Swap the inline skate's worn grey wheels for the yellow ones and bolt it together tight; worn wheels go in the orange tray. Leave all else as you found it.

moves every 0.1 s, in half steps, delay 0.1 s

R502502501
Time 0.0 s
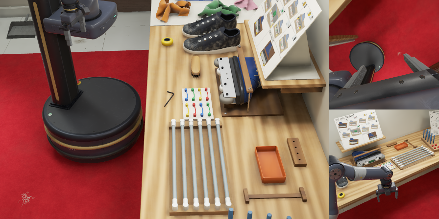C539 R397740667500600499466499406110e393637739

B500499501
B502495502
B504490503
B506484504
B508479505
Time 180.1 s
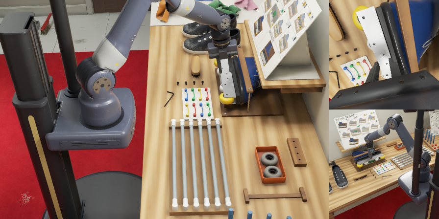C539 R552761628516599499598484494025e483653596

R485496506503534502500
R482500507503536502500
R481500508502536504500
R481500508502534504500
R483502510503534502500
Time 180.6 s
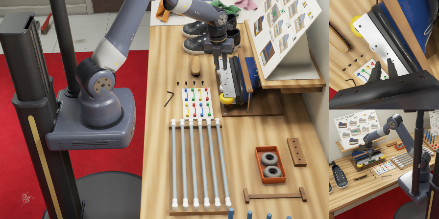C539 R548760630513599497592487463021e481652598

R481502508503536502500
R481500508503534502500
R480500510503534502500
R480502510504534505500
R481502508504534505500
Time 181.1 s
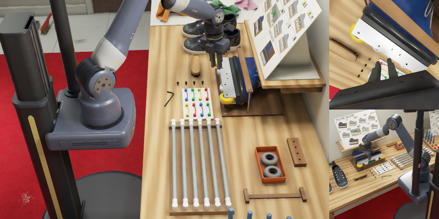C539 R543760633510599496575490434021e480652599

R483502510503534502500
R483502510503534502500
R484502508503534502500
R484504508503536502500
R484506508503536502500
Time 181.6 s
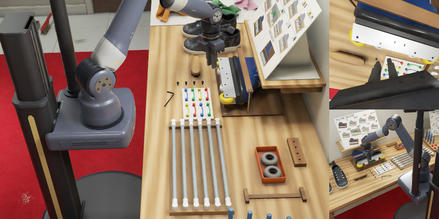C539 R539760636505600497550495414021e479652600

R485506506502534504500
R486506505502534504500
R488508506503534502500
R488508506503534502500
R486510505503532502500
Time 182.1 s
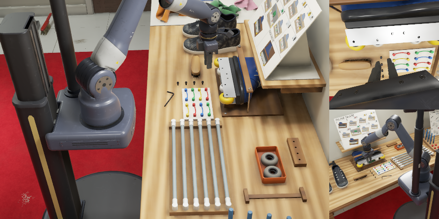C539 R535762638502600498519498402021e479652601

R485516506503524502500
R484524508502514501500
R484546508502506501500
R487566508
R493576502500500500500
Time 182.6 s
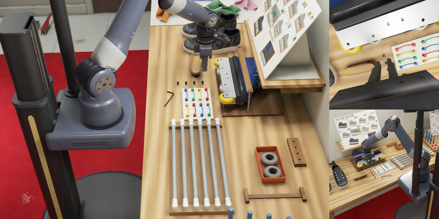C539 R531768641499600500500500400021e480654604

R496574499
R497556498
R500534497
R500516497
hold
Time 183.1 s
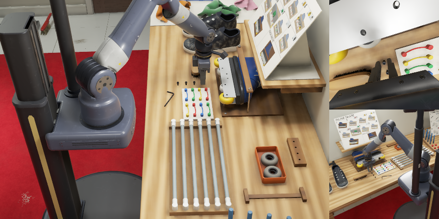C539 R530785641499600500500500400021e487662609

hold
hold
hold
R498500499500500500480
hold
hold
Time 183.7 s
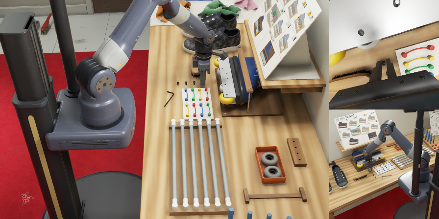C539 R530785641499600500500500400012e487663609

hold
hold
hold
R498492499
R500476500
R501454496
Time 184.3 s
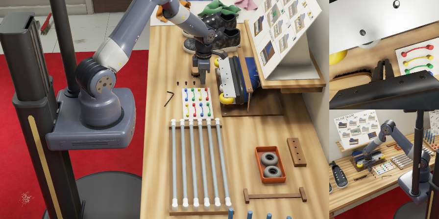C539 R530784641499600500500500400009e486662609

R503430490
R507420478500496500500
R513422465500488500500
R520436453500462500500
R525454443500424500500
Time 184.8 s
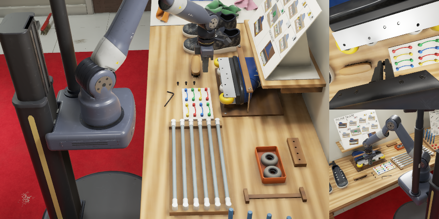C539 R533765636500600500507500400009e480653601

R529470434502398501500
R532484427502390501500
R535490416501388498500
R538498409501390498500
R538502411501394498500
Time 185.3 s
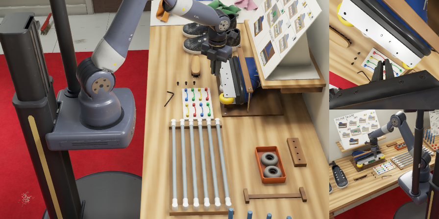C539 R542758616500600501586501449009e480649590

R536504417500398500500
R527508433500418500500
R517518458501448498500
R508524476500472497500
R503528490498490499500
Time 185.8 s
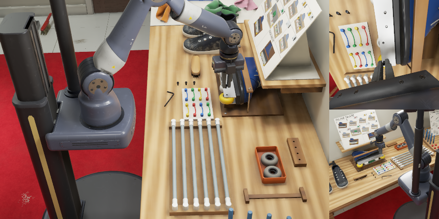C539 R550761599499600501598500519009e485650582

R501522496
R498510499
hold
hold
hold
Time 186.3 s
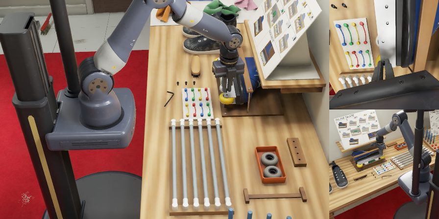C539 R550764598500600500598500521009e487652582

hold
R500502493
R501502486
R500502487
R499504492
hold
R500506497
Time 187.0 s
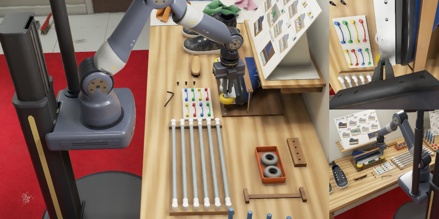C539 R550765596500600500598500521009e488652581

R498508499
R498508499
hold
hold
hold
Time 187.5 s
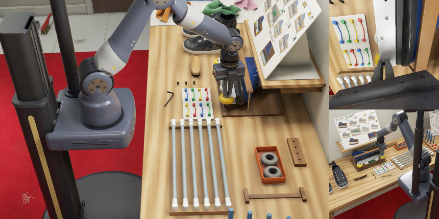C539 R550766596499600500598501521009e488652582

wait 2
R498504499
R498508499500508500500
R498506499500548500500
R497504500500594500500
R497504500500614500500
R497504500500618500500
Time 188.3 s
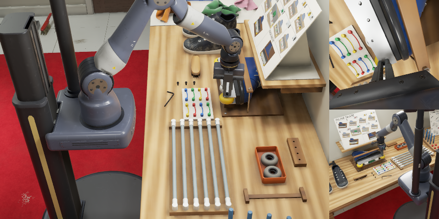C539 R550767596500600500596500474009e489653582

R497504500499618502500
R497504500499618502500
R497502500500620500500
R497502500500608500510
R497502500500566500504
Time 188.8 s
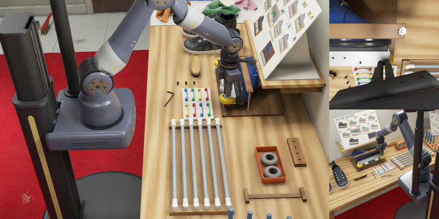C539 R550767595500600500519500402009e489653582

R496500502500524500500
R486498505
R477498508
R480500497
R495502486
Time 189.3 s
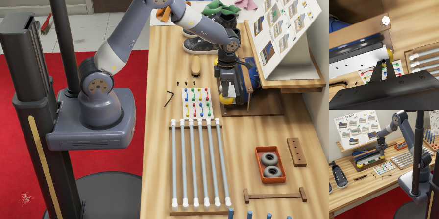C539 R547767596500600500499500400013e487652582

R524502485
R542502494
R534502505
R510500517
R476500515
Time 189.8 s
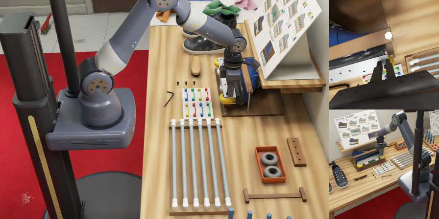C539 R553767596499600500499500400013e490654581

R454502505
R455502497
R484500485
R521500486
R542502494
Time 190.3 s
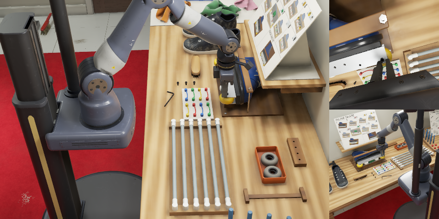C539 R547767595499600500500500400014e487651581

R536502505
R510502517
R475500517
R452500507
R456502495
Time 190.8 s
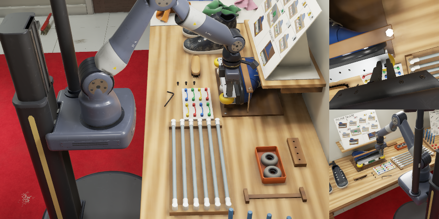C539 R550767596500600499499499400014e490653582

R486500485
R521500486
R542502494
R538502506
R511502516
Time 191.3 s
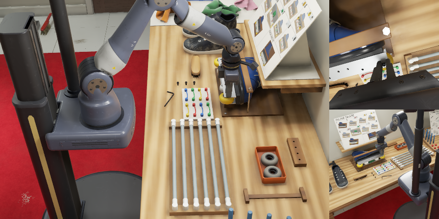C539 R552767595499600501500501400013e490653581

R475502514
R452502507
R455500497
R486500485
R521502486
